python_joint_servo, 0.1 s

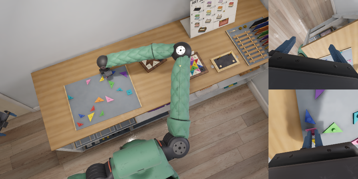R joints 114 28 -115 106 -73 72 -29, 730 -27 839, 0 0 -100, -99 -17 0, 11. L joints 132 87 -106 109 -79 114 -108, 559 631 1044, 0 0 -100, 74 -67 0, 110. Torso joints 461. Camera 102 7 2222, 30 -12 -95, -38 -92 -1
right.servo_j([1.989, 0.492, -2.012, 1.849, -1.276, 1.256, -0.512])
right.gripper.move(0.011)
left.servo_j([2.312, 1.521, -1.842, 1.910, -1.377, 1.993, -1.882])
left.gripper.move(0.110)
torso.move(0.461)

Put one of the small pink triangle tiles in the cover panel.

right.servo_j([2.009, 0.531, -2.012, 1.851, -1.262, 1.279, -0.559])
right.gripper.move(0.000)
left.servo_j([2.312, 1.520, -1.842, 1.910, -1.377, 1.993, -1.881])
